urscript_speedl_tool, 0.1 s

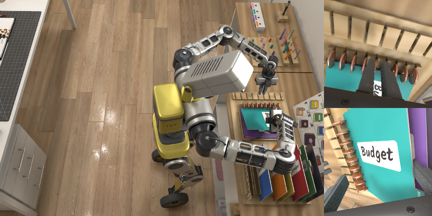R 593 1401 756, 2 86 50, 0 50 -87, 106. L 593 1418 945, 0 97 -26, 100 0 0, 12. Base. Camera 2310, 1 86 51, 100 -1 0

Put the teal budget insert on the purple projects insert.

speedl(in_tool([-0.002, 0.073, 0.067, 0.00, 0.00, 0.00]), a=5) # right
rq_move(10) # right
speedl(in_tool([-0.038, 0.000, 0.051, 0.00, 0.31, 0.00]), a=5) # left
rq_move(227) # left
set_base([0.000, 0.000, 0.00])
